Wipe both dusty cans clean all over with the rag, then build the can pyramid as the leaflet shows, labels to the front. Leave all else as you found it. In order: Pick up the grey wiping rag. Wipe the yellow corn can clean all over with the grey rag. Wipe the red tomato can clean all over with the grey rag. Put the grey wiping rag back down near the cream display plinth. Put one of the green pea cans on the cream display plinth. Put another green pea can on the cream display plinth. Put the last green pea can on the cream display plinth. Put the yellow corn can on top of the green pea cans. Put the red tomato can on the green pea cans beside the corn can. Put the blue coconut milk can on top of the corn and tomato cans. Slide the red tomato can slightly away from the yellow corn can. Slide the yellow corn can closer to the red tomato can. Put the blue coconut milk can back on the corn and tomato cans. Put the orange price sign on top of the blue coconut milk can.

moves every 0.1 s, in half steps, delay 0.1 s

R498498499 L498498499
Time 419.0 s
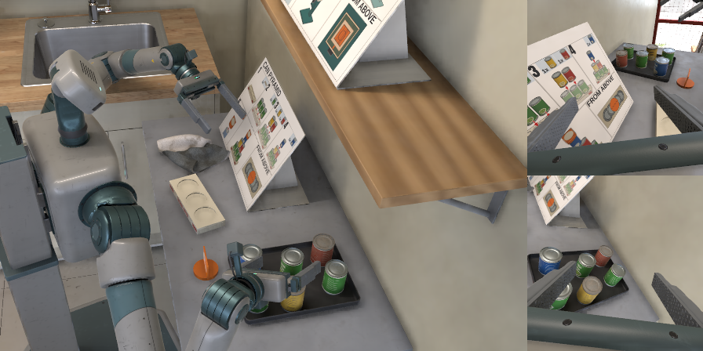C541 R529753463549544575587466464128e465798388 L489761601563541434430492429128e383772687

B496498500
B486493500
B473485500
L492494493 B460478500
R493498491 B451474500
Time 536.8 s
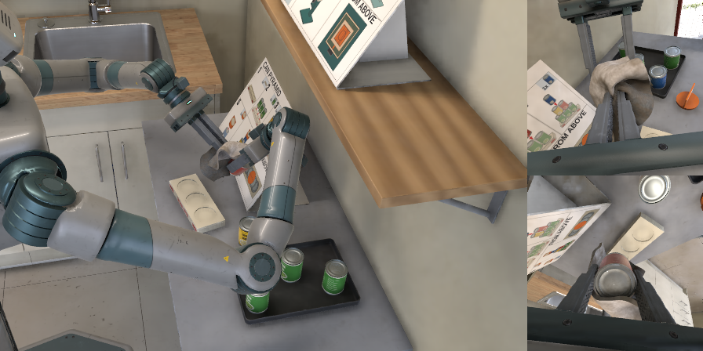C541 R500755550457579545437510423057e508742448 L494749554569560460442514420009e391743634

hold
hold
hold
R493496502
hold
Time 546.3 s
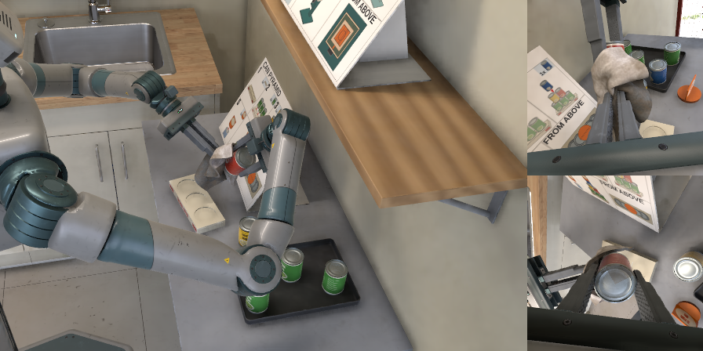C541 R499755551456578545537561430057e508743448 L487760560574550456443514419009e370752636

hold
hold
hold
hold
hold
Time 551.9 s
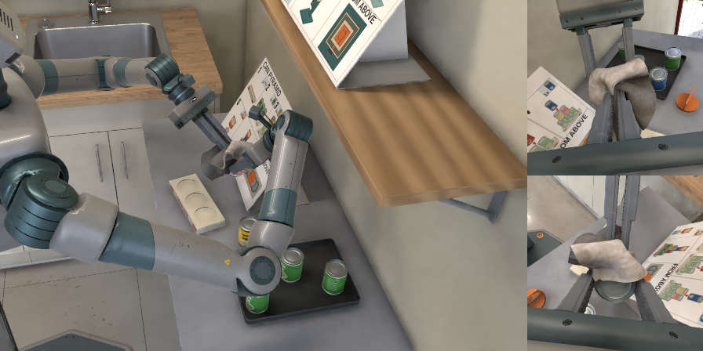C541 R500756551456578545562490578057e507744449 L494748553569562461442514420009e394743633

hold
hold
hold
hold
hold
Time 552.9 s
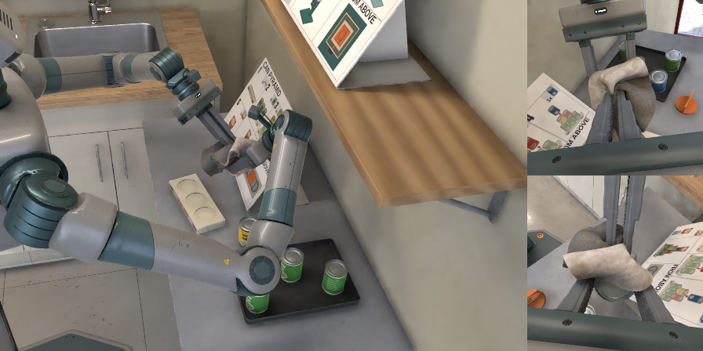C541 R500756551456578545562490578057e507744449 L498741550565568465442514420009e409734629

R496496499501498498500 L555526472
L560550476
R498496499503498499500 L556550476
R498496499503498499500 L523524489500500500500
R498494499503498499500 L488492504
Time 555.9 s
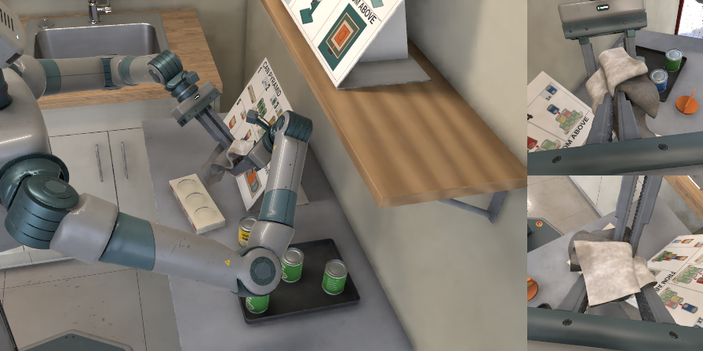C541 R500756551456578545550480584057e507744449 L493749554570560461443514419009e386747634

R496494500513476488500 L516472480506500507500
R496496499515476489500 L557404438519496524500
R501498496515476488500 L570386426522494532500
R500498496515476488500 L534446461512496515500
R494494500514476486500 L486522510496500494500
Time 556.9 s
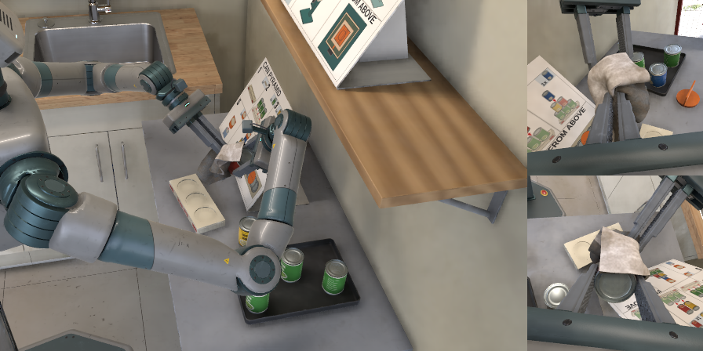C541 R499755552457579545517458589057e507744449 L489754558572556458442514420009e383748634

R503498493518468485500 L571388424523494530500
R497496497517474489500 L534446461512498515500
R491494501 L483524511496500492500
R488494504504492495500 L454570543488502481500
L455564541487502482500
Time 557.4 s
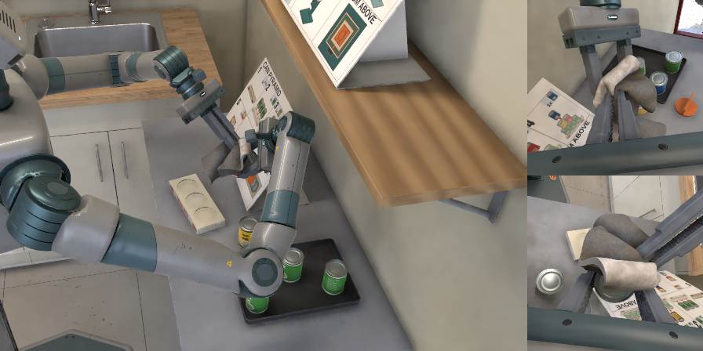C541 R501756550456577545500449586057e507744449 L497744551567565463442514420009e397742632

R492492504
hold
L504508495
hold
hold
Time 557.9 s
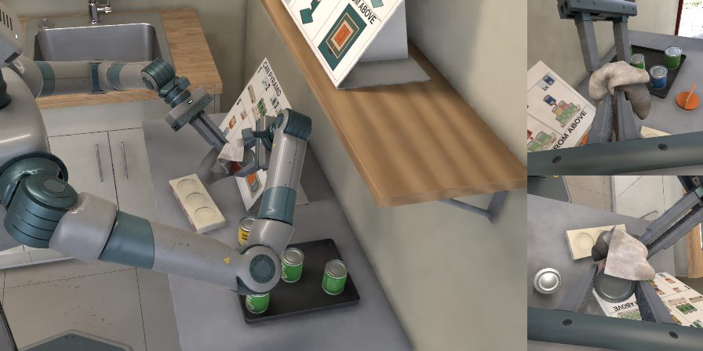C541 R500756551457578545498450586057e507744449 L492751555570559460442514419009e388747633

hold
hold
hold
hold
hold
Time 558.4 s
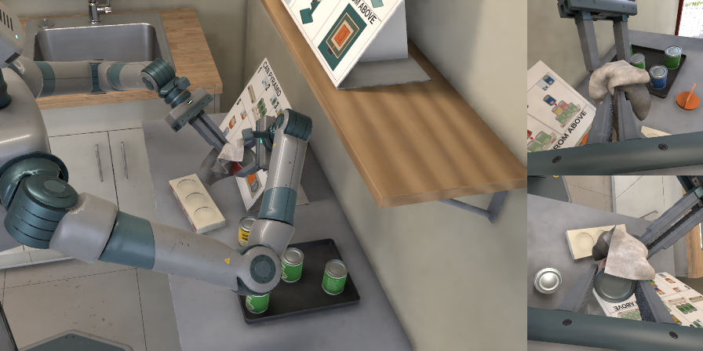C541 R500756551457578545498450586057e507744449 L492751555570559460443514419009e388747634

hold
hold
hold
hold
hold
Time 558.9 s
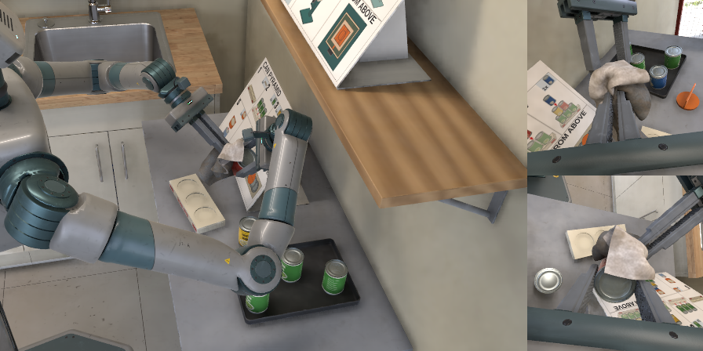C541 R500756551457578545498450586057e507744449 L492751555570559460443514419009e388747634

hold
hold
hold
hold
L484532515495502492500
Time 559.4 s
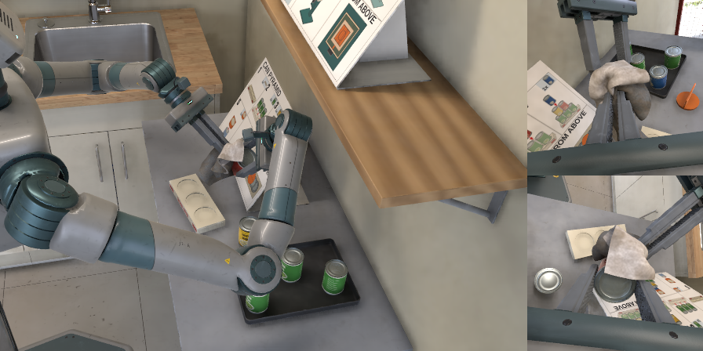C541 R500756551457578545498450586057e507744449 L492751555570559460443514419009e388747634

L458556538490502486500
L411534567498500495500
L377486584507498509500e370434562
L394460567512498513500
L432468539
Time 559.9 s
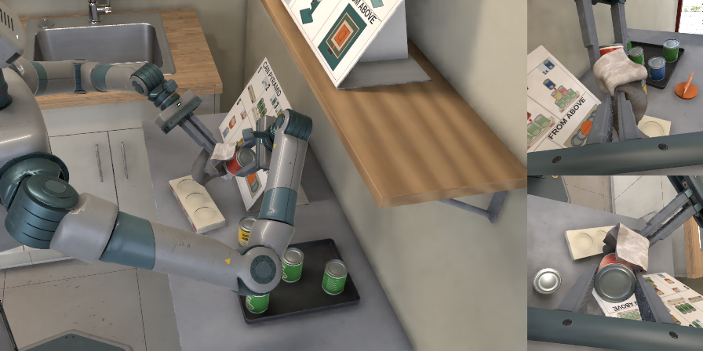C541 R499755551456578545498449586057e507744449 L479754565571557460443514419009e366743641

hold
hold
hold
L498496499499500502500
hold
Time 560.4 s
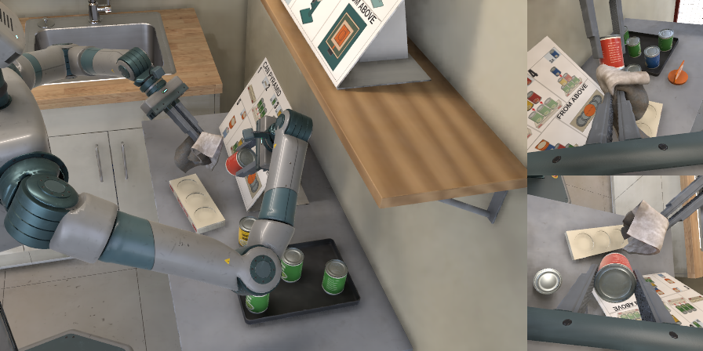C541 R500756551456578545499449586057e507744449 L474752568569561461442515420009e364740643

hold
hold
hold
hold
hold
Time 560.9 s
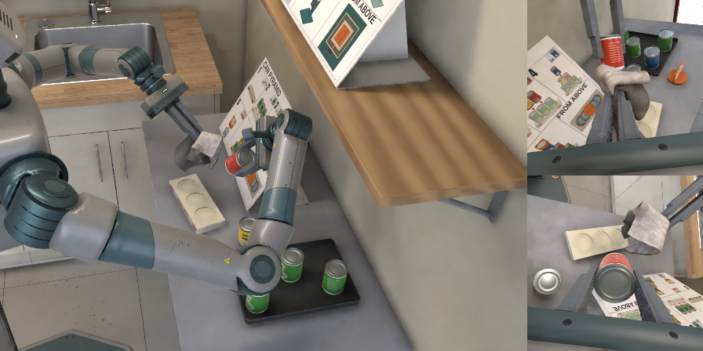C541 R500755551456578545498449586057e507744449 L474752569569561461442514419009e364740643

L500498496
hold
hold
hold
hold
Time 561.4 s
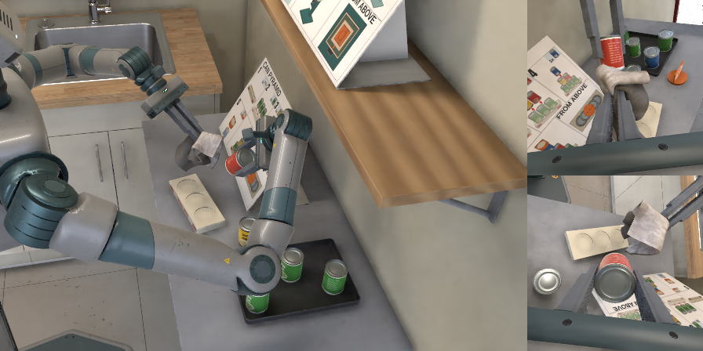C541 R499755551456578545498449586057e507744449 L474752568569561461442514419009e365740643

hold
hold
hold
hold
hold
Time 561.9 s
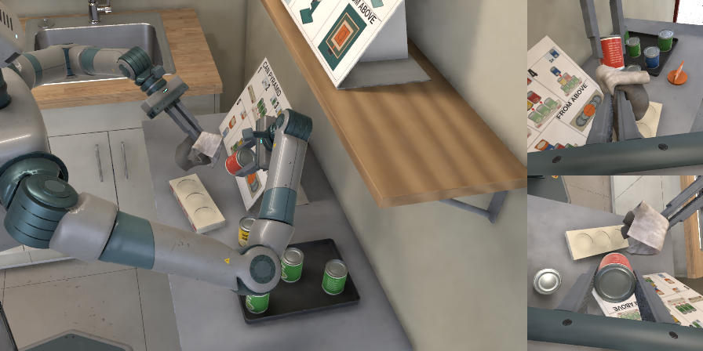C541 R499755551456578545498449586057e507744449 L474752568569561461442514419009e365740643

hold
hold
hold
hold
hold
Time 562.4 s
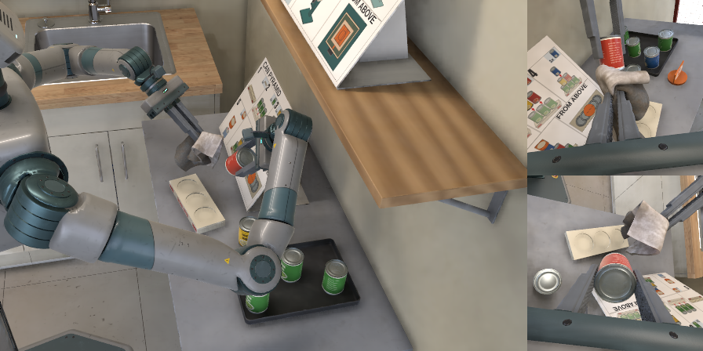C541 R499755551456578545499449586057e507744449 L474752568569561461442514419009e365740643

hold
hold
hold
hold
hold
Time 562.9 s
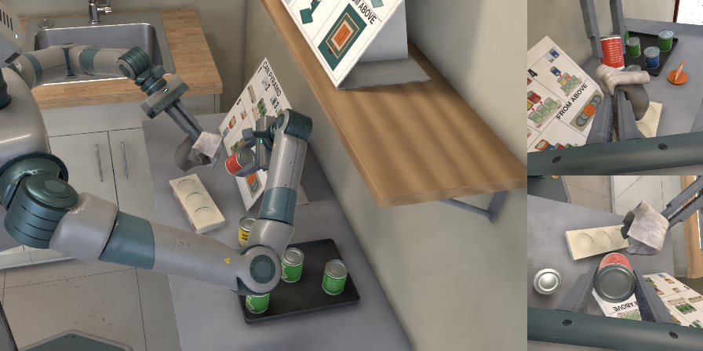C541 R499755551456578545498449586057e507744449 L474752568569561461442514419009e365740643

R499498497485530518500
R499498497468560535500
R500498496452586548500e499502502
R500496496447596555500 L502500494
R500496496445600556500 L527512478496502494500
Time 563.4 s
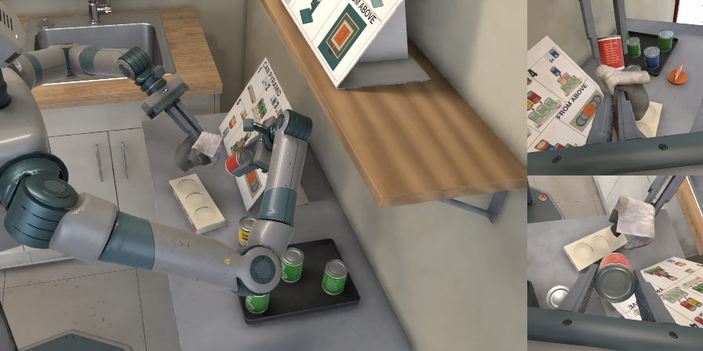C541 R500756551457578545539471587057e507744449 L474752568569561461442514419009e365740643

R500498496447596555500 L558524460493502489500
R500498496461570541500 L580534446490502486500
L586532442490502486500
L568514450
R498496499497506503500 L547490460499500497500
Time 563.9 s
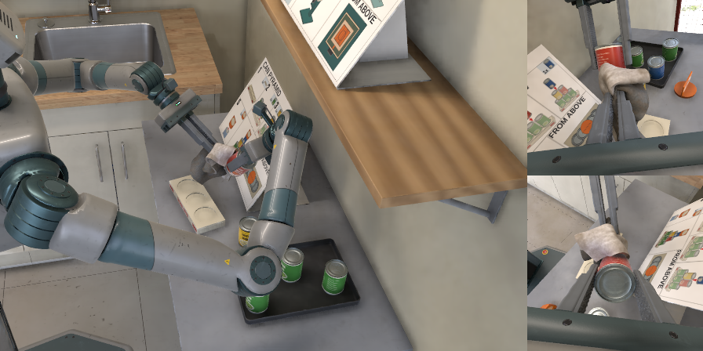C541 R500756551456578545576505564057e508744449 L487757560572554457442514420009e374750636

R496496499497504503500 L534464466506498507500
R496496499497506503500 L529452468509498510500
R494496500498508506500 L513476483505498504500
R496496500498508506500 L492514504497500497500
R494496500497508507500 L474544524492502488500e415528511
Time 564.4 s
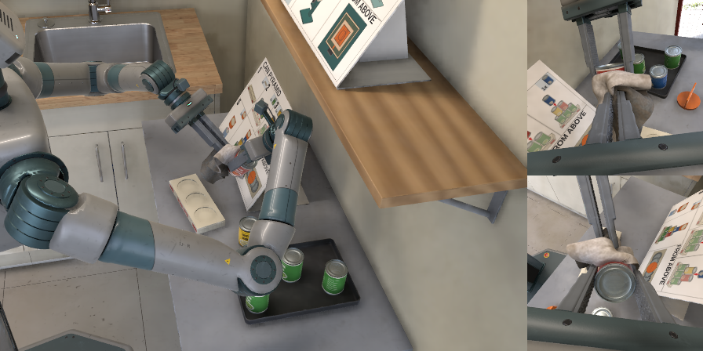C541 R500756550457578545579509560057e508743448 L492752555571557459442514420009e385749633

R493494502495508507500 L467552532490502486500e400528512
R493494502495508507500 L481524516496500492500
R496494500497508507500 L505490493503498503500
R499496497498508506500 L526456471508498512500
R501496496498508506500 L533446463510498514500
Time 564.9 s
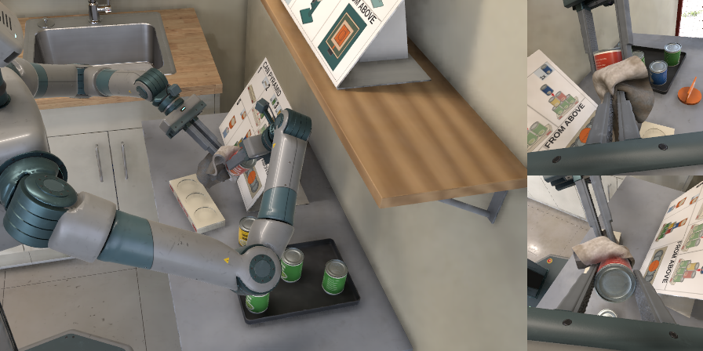C541 R500756551457578545582514555057e508743448 L489756558573554458442514420009e378751634

R496496499497508507500 L517472478506498507500
R494496500495508507500 L492510504499500497500
R491494501495508507500 L471544526492502488500
R490494503496508505500 L466552534490502486500
R493494502496508505500 L481526516494500493500
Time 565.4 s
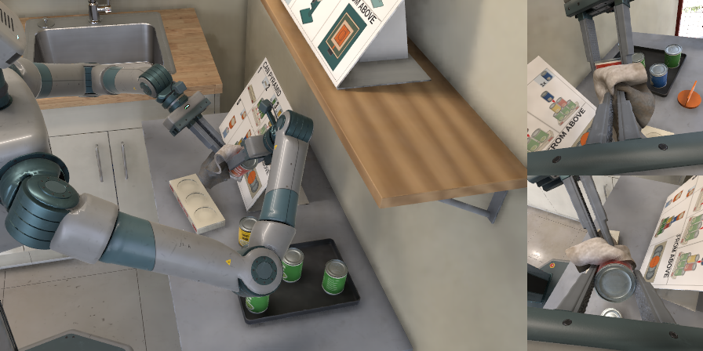C541 R500756550457578545585518550057e508743448 L489756558573553457442514420009e377751634

R496494499497508507500 L507490494503498503500
R500498496495510507500 L528456472508498512500
R500498496495510507500 L533446463511498515500
R496498499497508507500 L517472478506500507500
R494496500498508506500 L492510504499500497500
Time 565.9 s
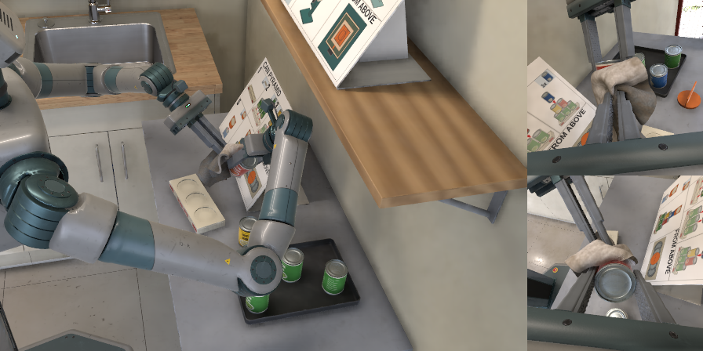C541 R500756550457578545587523543057e508743448 L492752555571558459442514420009e386748633

L477534521493500491500
L468538529493500489500e419522512
R494494500499500502500 L453516534498500495500
L435494542502500501500
L420472549506500507500
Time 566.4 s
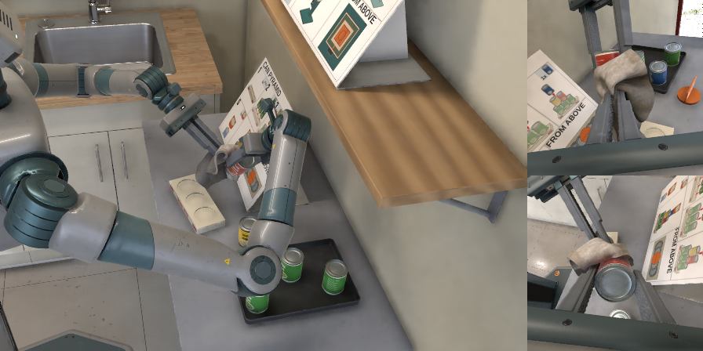C541 R500756551457578545588525541057e508743448 L486756561573554457443514419009e373750636

L411460554507498509500
L407456555507498511500
L410458554507498511500
L433470537505500508500
L460482521
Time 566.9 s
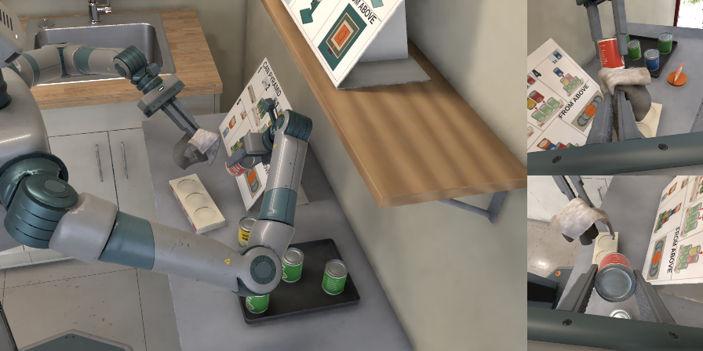C541 R500756551456578545588525541057e508743448 L469749571570560461443515419009e357737644

hold
hold
hold
L499498497
hold
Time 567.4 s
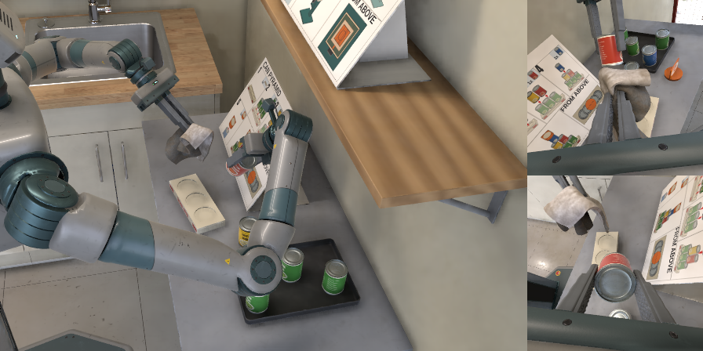C541 R500756551456578545588525541057e508743448 L467748572569561461442514420009e355736645

hold
hold
hold
hold
hold
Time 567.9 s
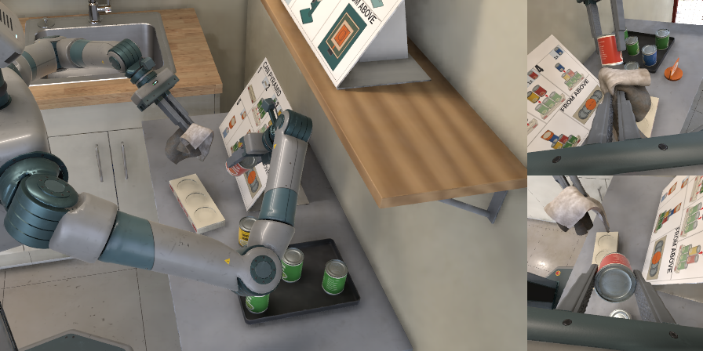C541 R500756551456578545588525541057e508743448 L467748572569561461442514420009e356736645

hold
hold
hold
R542514473484514496500
R583532448469526493500e513472488
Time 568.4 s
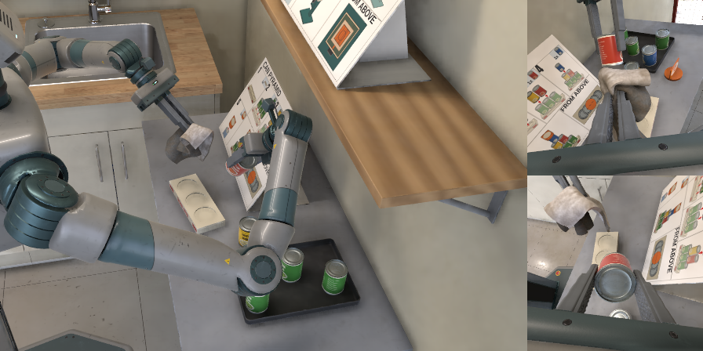C541 R500756550457579544588525540057e508743448 L467748572569561461442514420009e356736645

R622546426455538490500e527440474
R637552414450542486500e529432474
R644552411449546481500e528430476
R642552410452546480500e522440482
R642552410453548476500e521434484
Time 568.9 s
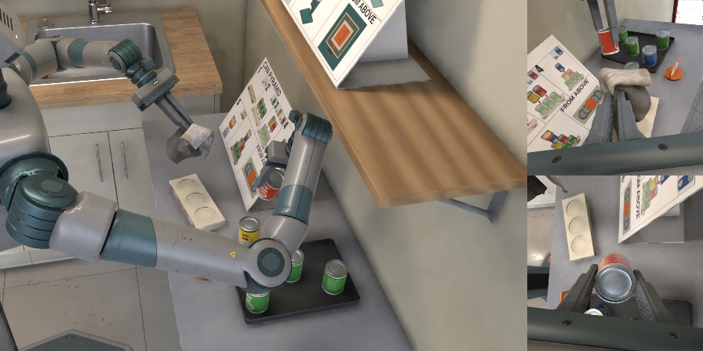C541 R526766535474593527597525506057e513732443 L467748572569561461442514420009e356736645

R642552410456550475500e518440492
R642556412459550472500
R633564417463548473500
R606586433470538476500
R576604451479528482500
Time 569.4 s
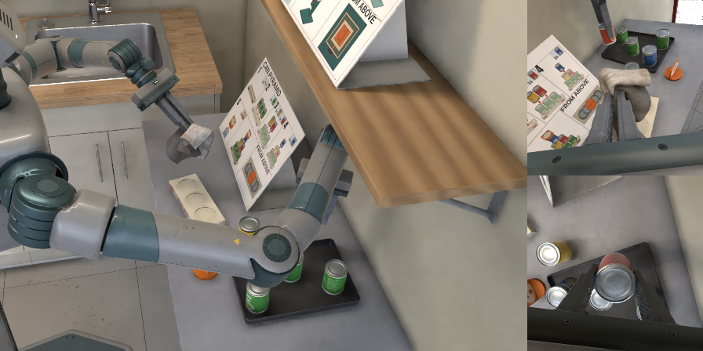C541 R552779520494600505595507471057e515724442 L467748572569561461442514420009e356736645

R541610470
R518602485
R504584495
R498566499
R498546499
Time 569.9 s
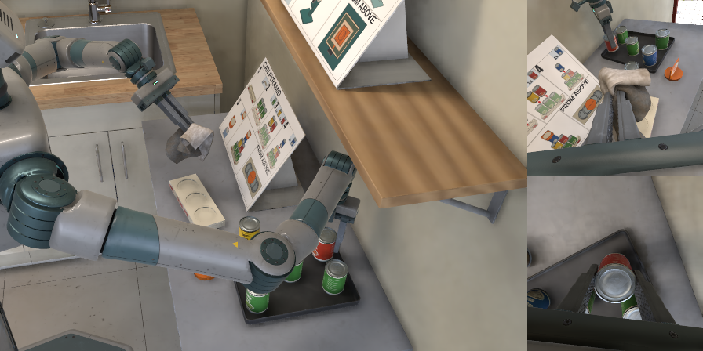C541 R558798516499600500593501464057e513731443 L467748572569561461442514420009e356736645

R496528499
R498512499
R498506499501500498515
R499500497500500500513
hold
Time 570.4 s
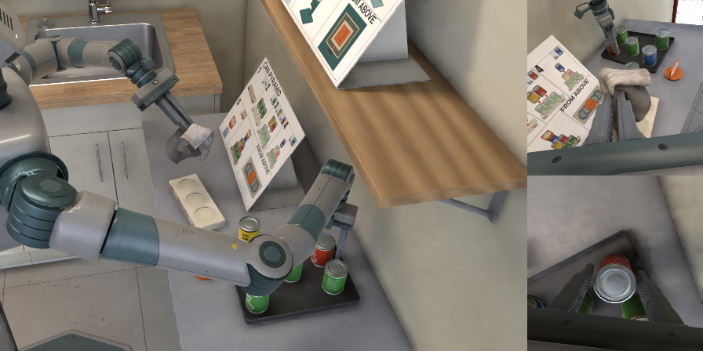C541 R557802516500600500593500464070e512733443 L467748572569561461442514420009e356736645

R499500497500500500500
R498498499
hold
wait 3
R499484497 L500504547501478509500
R498466495 L500510596501454520500
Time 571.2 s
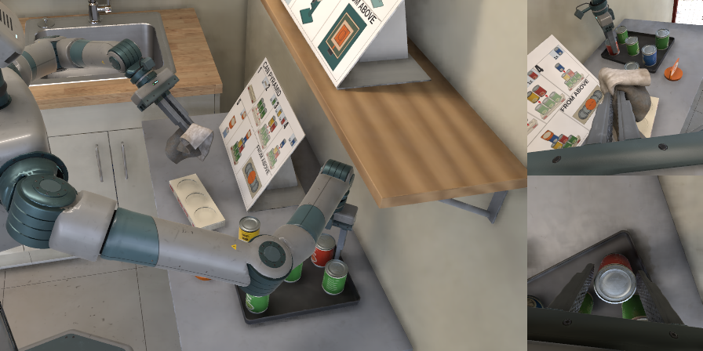C541 R557802516500600500593500464070e512733444 L467748572569561461442514420009e355736645

R492432488 L500516643501430530500e496468511
R482406478503500499516 L497520663499418536500
R461406466511504493500 L493524668497412537500
R440422454524508488500 L490526665495408537500
R421446447537514480500 L488536653490402539500
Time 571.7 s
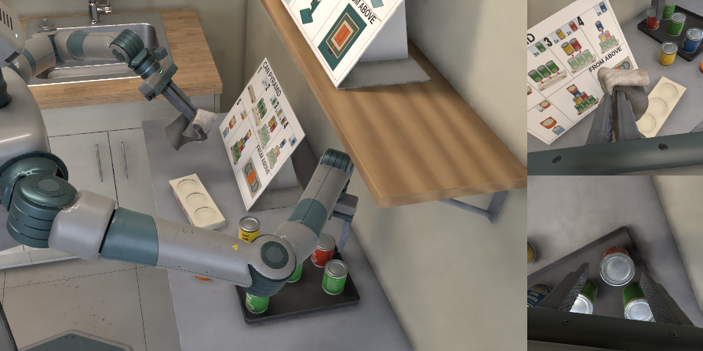C541 R554788513502600503593499463086e513728433 L467752600566575492482505402008e355730647

R411460446550518476500e453536312 L485546637487396540500
R410464449558520475500 L486544601488414532500
R416464456562518476500 L488530562492444521500
R435466469552514481500
R458474482
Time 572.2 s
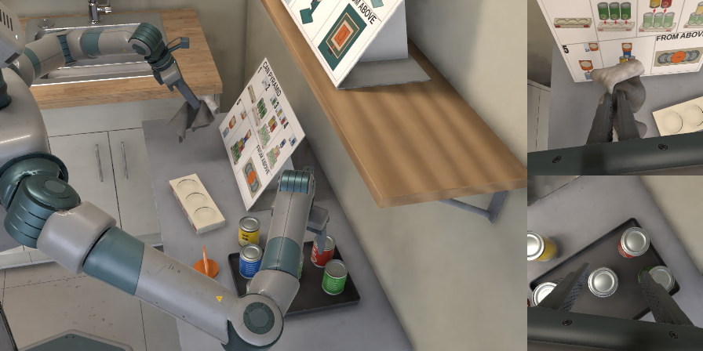C541 R539781504521592534588498452086e502734397 L465760622546587516535499406008e363731646

R477486493
L499500502502498501500
hold
hold
hold
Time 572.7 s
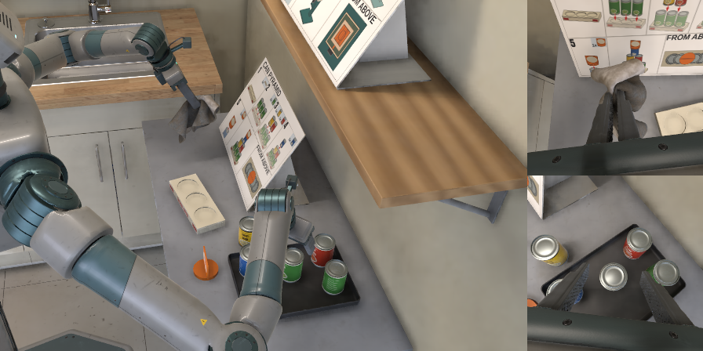C541 R536779503525587543587500450086e500734392 L465760623545588518537500407008e364731646

hold
hold
hold
hold
hold
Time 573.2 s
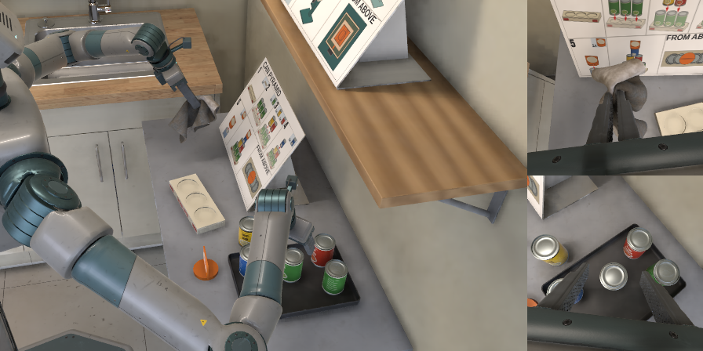C541 R536779502525587543587500450086e500734392 L465760622545588518537500407008e364731646

hold
hold
hold
hold
hold
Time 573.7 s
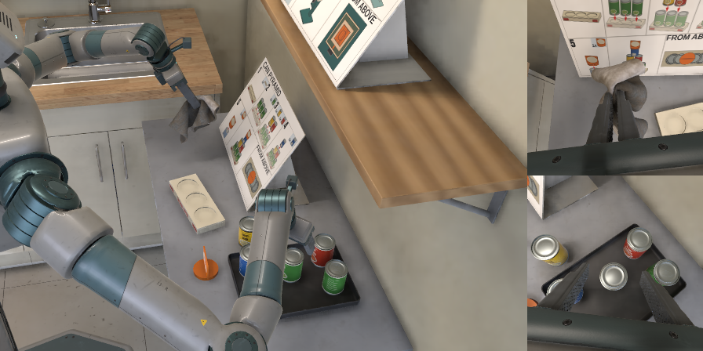C541 R536778502525587543587500450086e500734392 L465760622545588518537500407008e364731646

hold
hold
hold
hold
hold
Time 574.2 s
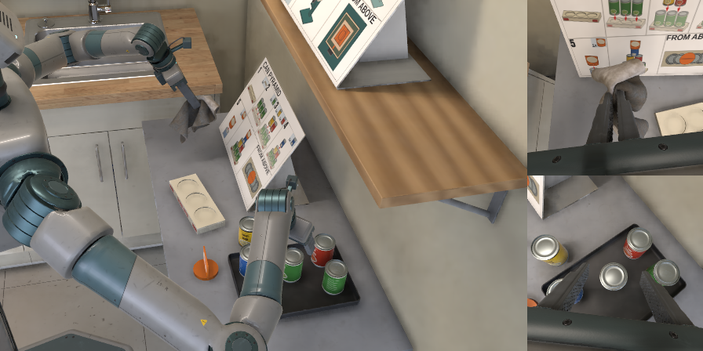C541 R536778502525587543587500450086e500734392 L465760622545588518537500407008e364731646

hold
hold
R501530503500500500492 L498536510
R502562505 L499576521
R504586508 L496616522
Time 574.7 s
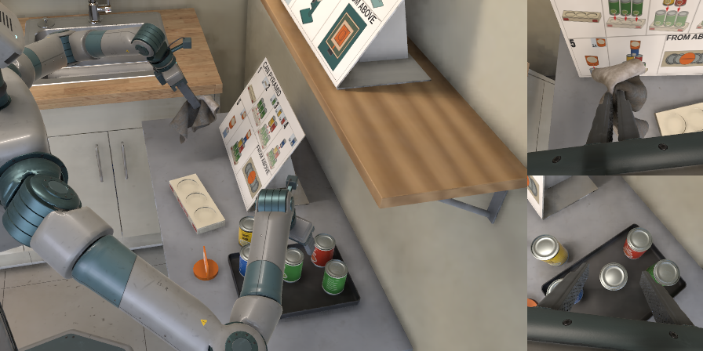C541 R536780503525587543587500450078e499736392 L465762623545588518537500407008e363733646

R503586510 L496636516e459548485
R504574508 L495646507
R502560505 L495646502
R499538502 L496636500
R497520501 L496618500
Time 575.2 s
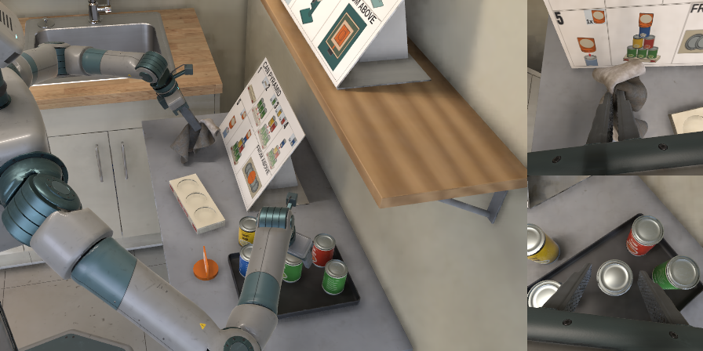C541 R537795504524587543587500450078e497742394 L465789626544588518537500407008e356743642

L496598500
L496578500501500498540
L496550499501500498540
L496528499500500500540
L498508499500500500517
